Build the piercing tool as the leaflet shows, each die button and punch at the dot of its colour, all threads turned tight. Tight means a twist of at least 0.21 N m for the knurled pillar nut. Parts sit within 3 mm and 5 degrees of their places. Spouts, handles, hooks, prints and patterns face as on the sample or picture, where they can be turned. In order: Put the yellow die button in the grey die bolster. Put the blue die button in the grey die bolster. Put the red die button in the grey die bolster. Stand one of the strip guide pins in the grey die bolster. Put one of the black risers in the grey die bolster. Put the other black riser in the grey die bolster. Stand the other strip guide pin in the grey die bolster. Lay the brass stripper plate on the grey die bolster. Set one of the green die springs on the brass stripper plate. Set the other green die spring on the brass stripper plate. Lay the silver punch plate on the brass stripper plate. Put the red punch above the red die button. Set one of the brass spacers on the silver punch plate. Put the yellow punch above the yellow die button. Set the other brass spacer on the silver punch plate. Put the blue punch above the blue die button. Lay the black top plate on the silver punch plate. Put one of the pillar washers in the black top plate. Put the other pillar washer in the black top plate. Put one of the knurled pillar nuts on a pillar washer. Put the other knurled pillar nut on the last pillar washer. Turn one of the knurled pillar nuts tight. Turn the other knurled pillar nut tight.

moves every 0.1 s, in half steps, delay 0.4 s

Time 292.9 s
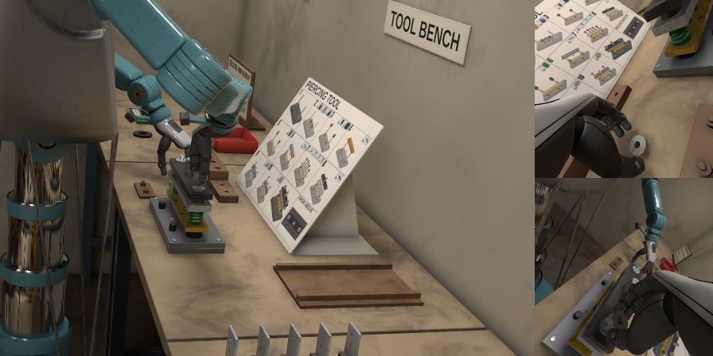C518 R485631660500600500472500596023t515528624i524566625m506565625e483562570 L465664753500600500403500523042t515481624i524425625m507425625e381582780

R500506500 Li500505500m500505500
R500504500 Lt500496500i500505500m500505500
Lt500501500i500505500m499500500
Lt500499500i500501500m500501500
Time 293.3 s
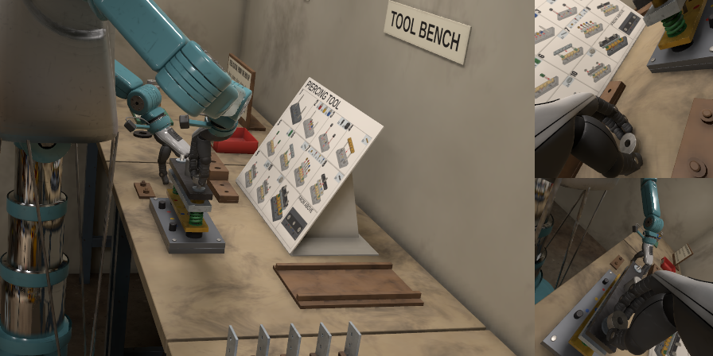C518 R485633660500600500472500596023t515528624i524566625m506565625e482563571 L466668752500600500403500524030t515475624i524430625m507431625e383584778

Lt500493498i500501499m500503499
Lt501488497i499502498m500505498
Lt501491498i499503499m500503499
Lt501492498i499504499m500504498
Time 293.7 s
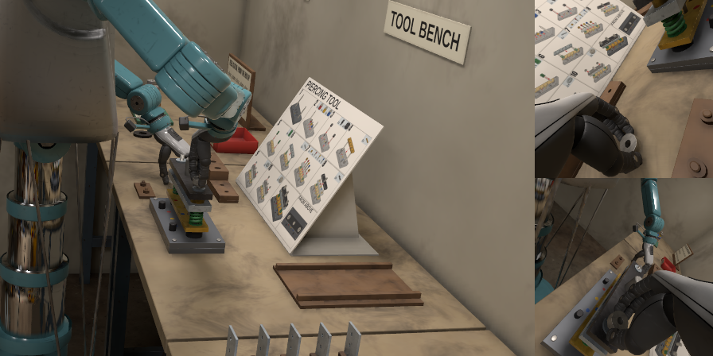C518 R485633660500600500472500596023t515528624i524566625m506565625e482564571 L466668752500600500403500524025t515475625i524435626m506434625e383584778

Rt500509498i499494498m500496498
Rt500503500i500498500m500498500 Lt500492498m500505498
Rt500499500i500501500m500501500 Lt500491498
Rt500499500i500502500
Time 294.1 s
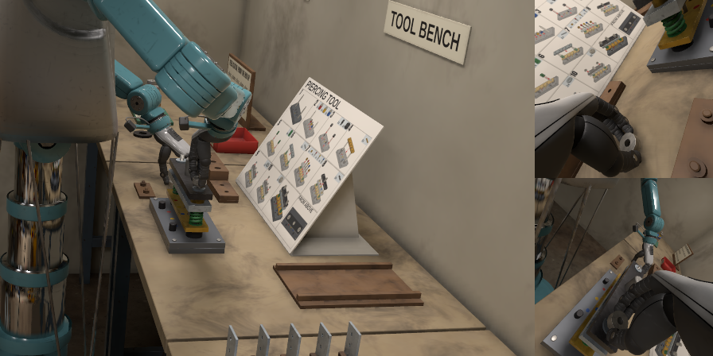C518 R485633660500600500472500596023t515528624i524566625m506565625e482564571 L466668752500600500403500524023t516473624i524434625m506434625e383584778

Rt500498500i500502500m500502500 Li500505499
Rt500498500i500502500m500503500
Rt500496500i500504500m500504500 Lt500490498
Rt500497500i500503500
Rm500503500
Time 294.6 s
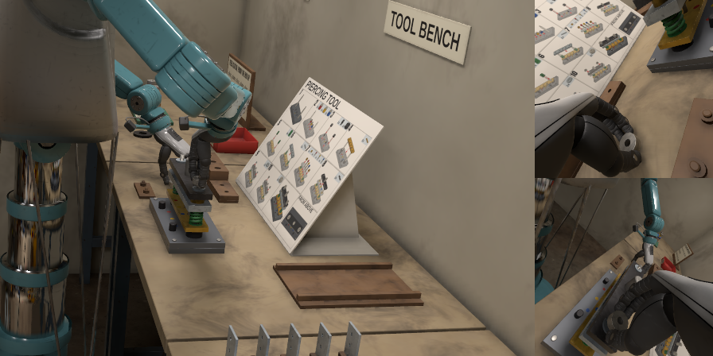C518 R485633660500600500472500596026t515526624i524568625m506567625e482564571 L466668752500600500403500524023t516472624i524434625m506435625e383584778

Rt500499500i500501500 Lt501489497i499505499
Rt500499500
Lm500506498
R500498500
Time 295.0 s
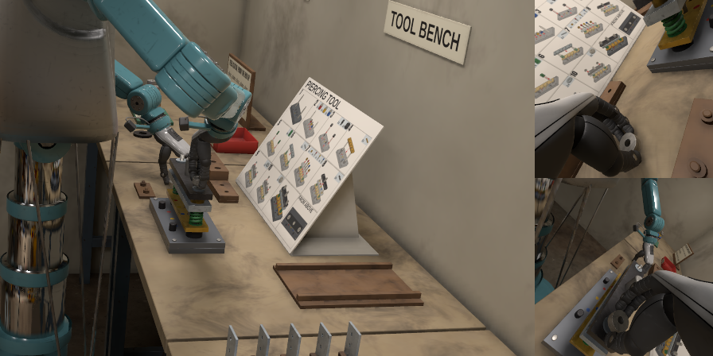C518 R485633660500600500472500596033t515523624i524571625m506571625e482564571 L466668752500600500403500524023t515472624i524435625m507435625e383584778

Lt501489497
Li499506498m499506498
hold
hold
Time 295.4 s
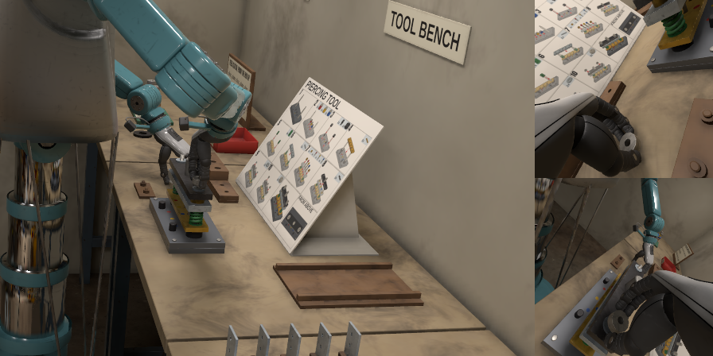C518 R485633660500600500472500596035t515522624i524572625m506572625e482564571 L466668752500600500403500524022t515472624i524435625m507435625e383584778

R500496500 L500496500
R500482500e493488499 L500482500e498486496
R500464500e487476498 L501464502e495472491
R499454498e487468498 L500452500e493464490
